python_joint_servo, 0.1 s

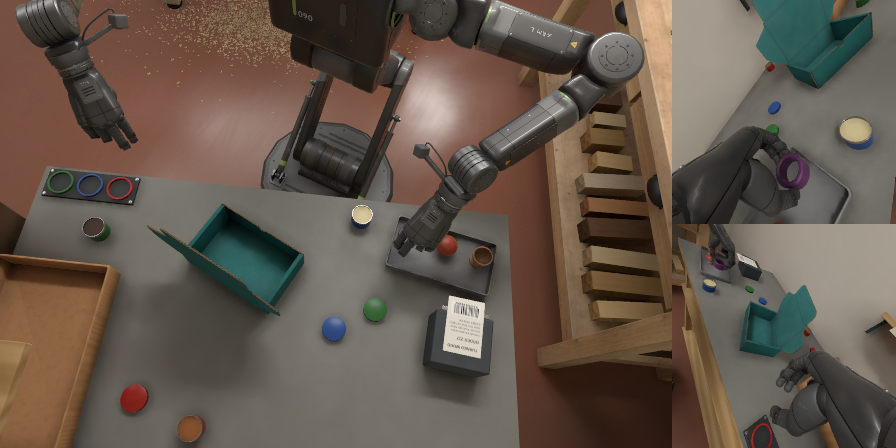R joints 79 58 -59 100 96 -75 -16, 487 -232 218, 0 0 -100, 56 83 0, 26, tips 15 26 124, 23 67 125, 6 68 125, -10 40 66, -21 39 60. L joints 42 96 -58 126 66 -37 27, 368 370 71, 0 0 -100, -96 27 0, 38, tips 15 -19 124, 24 -75 125, 6 -70 125, -10 -41 57, -22 -41 52. Torso joints 282. Base. Camera 776 341 1009, -36 -13 -92, -44 89 4
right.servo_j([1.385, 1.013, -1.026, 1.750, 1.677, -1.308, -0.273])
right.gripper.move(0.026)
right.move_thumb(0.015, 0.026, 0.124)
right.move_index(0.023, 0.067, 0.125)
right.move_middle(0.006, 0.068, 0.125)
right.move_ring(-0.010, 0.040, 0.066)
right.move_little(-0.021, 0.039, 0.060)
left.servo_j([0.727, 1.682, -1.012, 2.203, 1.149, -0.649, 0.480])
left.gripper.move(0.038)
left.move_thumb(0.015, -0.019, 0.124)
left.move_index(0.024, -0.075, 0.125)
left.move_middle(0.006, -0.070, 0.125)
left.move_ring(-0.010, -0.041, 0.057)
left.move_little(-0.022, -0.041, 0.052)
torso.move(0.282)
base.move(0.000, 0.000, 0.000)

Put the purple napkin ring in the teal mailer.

right.move_ring(-0.010, 0.041, 0.066)
left.servo_j([0.800, 1.519, -0.904, 2.182, 1.144, -0.884, 0.529])
left.gripper.move(0.024)
left.move_thumb(0.016, -0.033, 0.122)
left.move_index(0.023, -0.065, 0.124)
left.move_middle(0.006, -0.065, 0.123)
left.move_little(-0.021, -0.041, 0.052)
